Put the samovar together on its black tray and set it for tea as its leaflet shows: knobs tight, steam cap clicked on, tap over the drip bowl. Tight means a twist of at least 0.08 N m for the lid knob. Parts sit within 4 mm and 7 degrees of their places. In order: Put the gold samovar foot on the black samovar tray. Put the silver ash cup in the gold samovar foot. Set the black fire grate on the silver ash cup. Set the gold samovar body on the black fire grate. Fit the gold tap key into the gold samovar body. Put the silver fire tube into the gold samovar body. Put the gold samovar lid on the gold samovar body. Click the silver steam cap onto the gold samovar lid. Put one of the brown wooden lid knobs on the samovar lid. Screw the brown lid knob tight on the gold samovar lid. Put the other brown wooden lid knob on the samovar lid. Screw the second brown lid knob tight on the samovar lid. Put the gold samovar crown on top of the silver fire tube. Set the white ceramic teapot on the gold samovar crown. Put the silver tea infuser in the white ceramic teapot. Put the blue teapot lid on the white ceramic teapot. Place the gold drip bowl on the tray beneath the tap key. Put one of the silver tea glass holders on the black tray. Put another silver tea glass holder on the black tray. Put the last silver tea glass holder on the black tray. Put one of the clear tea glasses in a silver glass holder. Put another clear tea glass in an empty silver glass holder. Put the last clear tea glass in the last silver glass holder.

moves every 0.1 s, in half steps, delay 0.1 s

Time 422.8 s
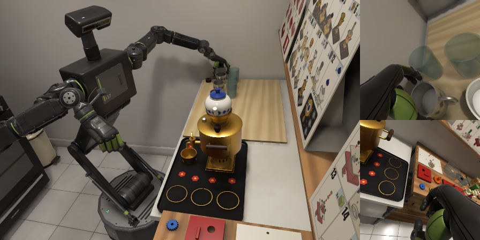C534 R425640422500600499584499445008t517531606i518564608m507543574r490541566l478539560e334613413 L545687650500600499404500473081t515501624i524405625m506405625r490460566l478461559e451611653

hold
hold
Lt500495500i500506500m500505500
hold
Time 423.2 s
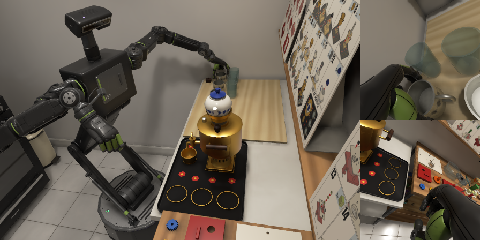C534 R425640422500600499584499445008t517531606i518564608m507543574r490541566l478539560e334613413 L545688651500600499404500473079t515500624i524407625m506406625r490460566l478461559e451611653

Lt500495500i500505500m500505500
Lt499495500i500506500m500505500
Lt499495500m500505500
Lt500495500i500505500m500505500
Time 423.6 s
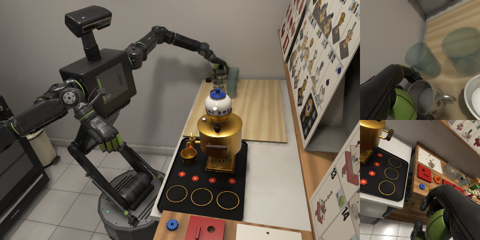C534 R425640422500600499584499445008t517531606i518564608m507543574r490541566l478539560e334613413 L545688651500600499404500473066t515494624i524414625m506413625r490460566l478461559e451611653

Lt500499500i499501500m500501500
Lt501492500i499504500m500503499r500500499l501500499
Lt501485500i499507500m500506499r500500497l501500497
Lt501481499i499509500m500508499
Lr500500497l501500497
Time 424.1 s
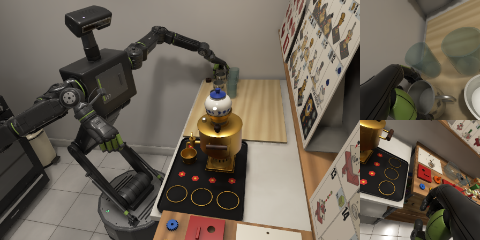C534 R425640422500600499584499445008t517531606i518564608m507543574r490541566l478539560e334613413 L545688651500600499404500473064t515493624i524415625m506414625r490460563l479461557e451611653

Lt501482499i499510500m500509499r500500497l500500498
Ll500500498
Lt500482499r500500497l500500498
hold
L499494497r500499497l500499498
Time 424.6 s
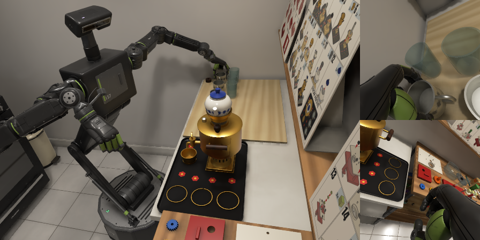C534 R425640422500600499584499445008t517531606i518564608m507543574r490541566l478539560e334613413 L545688651500600499404500473063t515493625i524415626m506414625r491460560l479460554e451611653

L499476497500502500500
L499452497500504500500
L499422493501510498500r499499499l500499499e476502509
L494402484500518500500
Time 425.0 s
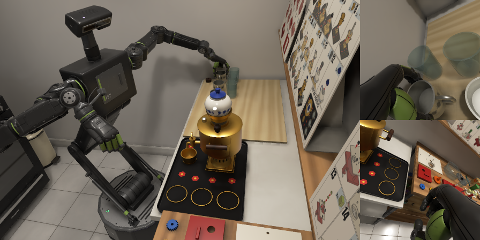C534 R425640422500600499584500445008t517531606i518564608m507543574r490541566l478539560e334613413 L545682650500600499403500475063t515493625i524415626m506414625r491459557l479459552e448611654

L486400463500522500500
L478412442500522500500r500499499l500499499
L471432422500520500500
L465454406502520501500
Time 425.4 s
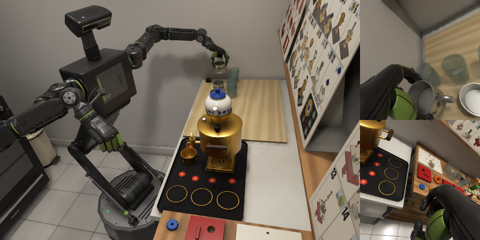C534 R425640422500600499584499445008t517531606i518564608m507543574r490541566l478539560e333613413 L542662641501600499400501490063t514493625i524415626m506414625r490458556l478458551e442609655

L462468398502522501500
L461474395499522502500
L460476397497522501500e503504499
L460476397499522502500e506508501
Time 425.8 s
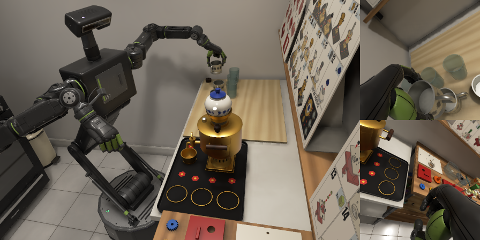C534 R425640422500600499584500445008t517531606i518564608m507543574r490541566l478539560e334613413 L533656620500600500400500506063t514493625i524415626m506414625r490458556l478458551e441609656

L462476398500520500500e517506497
L463474396500520500500e524504495
L460478397499522502500e532508492
L461474395499522502500e542512490
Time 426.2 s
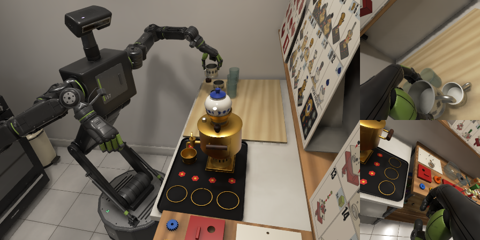C534 R425640422500600500584500445008t517531606i518564608m507543574r490541566l478539560e334613413 L525651598501600500402501521063t514493625i524415626m506414625r490458556l478458551e446610655

L461476395500522500500
L462476398500522500500
L461476400499522502500
L461476400499520502500
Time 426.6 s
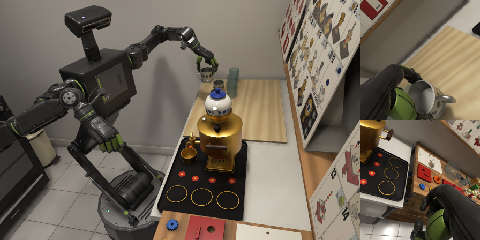C534 R425640422500600499584499445008t517531606i518564608m507543574r490541566l478539560e334613413 L518646578501600500406501535063t514493625i524415626m506414625r490458556l478458551e455612651

L461476395500522500500
L463476400500520500500
L469480416500518500500
L476484437500514500500
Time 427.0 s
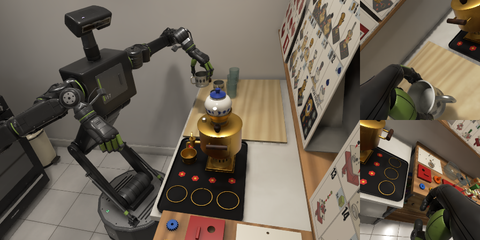C534 R425640422500600500584500445008t517531606i518564608m507543574r490541566l478539560e333613413 L509641554500600500414500551063t514493625i524415626m506414625r490458556l478458551e476616638

L485490465
hold
hold
hold
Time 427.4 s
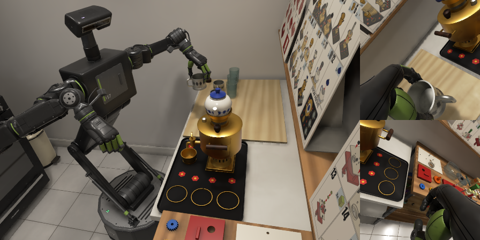C534 R425640422500600500584500445008t517531606i518564608m507543574r490541566l478539560e334613413 L506640548500600500416500555063t514493625i524415626m506414625r490458556l478458551e480617634

L499498502
hold
L499498502
hold
hold
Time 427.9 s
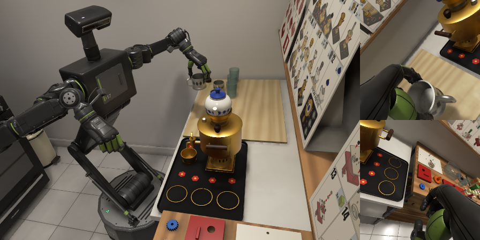C534 R425640422500600500584500445008t517531606i518564608m507543574r490541566l478539560e333613413 L506640548500600500416500555063t514493625i524415626m506414625r490458556l478458551e480616634

Lt502481499i500509499m499509499r500499500
hold
hold
B501497500
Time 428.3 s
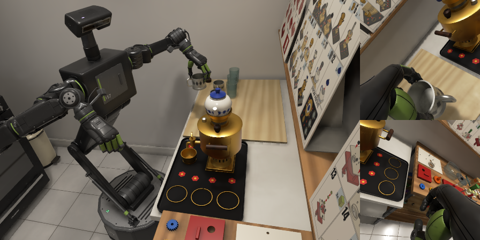C534 R425640422500600500584500445008t517531606i518564608m507543574r490541566l478539560e333613413 L506640548500600500416500555063t515493625i524415625m506414625r490457556l478458551e480616634

B505488500
B510474499
B514461498
B518451498
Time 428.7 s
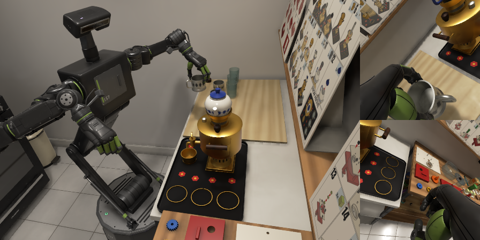C534 R424639416500600499584499445008t517531606i518564608m507543574r490541566l478539560e332613408 L505640542500600499416500555063t515493625i524415625m506415625r490457556l478458551e479616628

B521446498
B522443498
B521444498
B519450498
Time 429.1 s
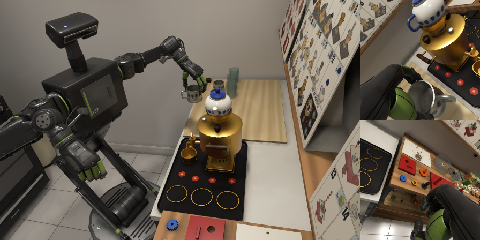C534 R416640386500600500583500444008t517531606i518564608m507543574r490541566l478539560e324613379 L498640511500600500417500555063t515493625i524415625m506414625r490457556l478458551e473616598

B516458498
Lt500482498m500508499 B512468499
B507481499
hold
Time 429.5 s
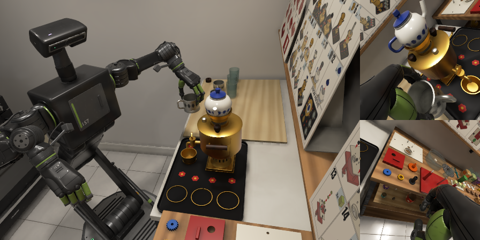C534 R412640371500600500583500444008t517531606i518564608m507543574r490541566l478539560e321613366 L495640496500600501417500556063t515493624i524415625m506414625r490457556l478458551e470616585

hold
hold
hold
hold
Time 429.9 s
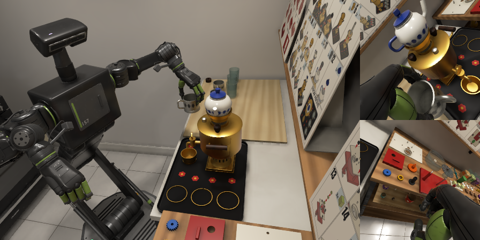C534 R412639372500600499583499444008t517531606i518564608m507543574r490541566l478539560e320613364 L495640497500600500417500556063t515493624i524415625m506414625r490457556l478458551e470616583

hold
hold
hold
hold
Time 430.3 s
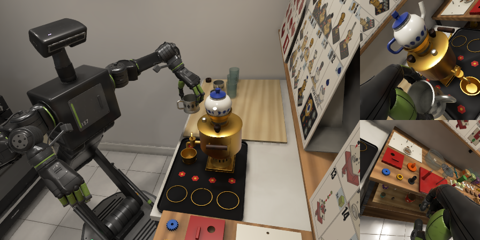C534 R412640371500600500583500444008t517531606i518564608m507543574r490541566l478539560e320613364 L495640496500600500417500556063t515493624i524415625m506414625r490457556l478458551e470616583

L483496484
L464496462
L447494442
L442494428
